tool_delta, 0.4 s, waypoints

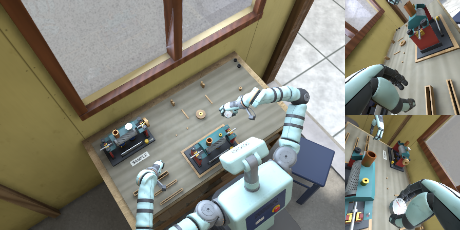R 240 1372 664, 0 100 1, -99 0 17, 30, tips 13 18 104, 20 60 105, 6 60 105. L -101 1475 408, 0 100 0, -31 0 -95, 29, tips 13 -19 104, 20 -60 106, 6 -60 106. Base. Camera 1609, -2 90 44, 100 3 0

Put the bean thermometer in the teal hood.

R584522504499501499486t501514497i499493498m500493498 L500501501500500500501t500500500i500500500 B500500500
